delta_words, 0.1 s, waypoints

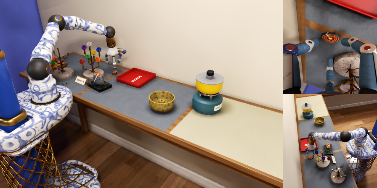R -215 699 1662, 1 97 23, -77 16 -62, 58, tips 0 -37 147, 32 18 147, -32 18 146. Base. Camera 1631, -2 50 87, 100 3 0

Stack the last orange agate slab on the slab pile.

R down 2 tipnear 1 open 1t500500500i500500500m499500500 B500500500
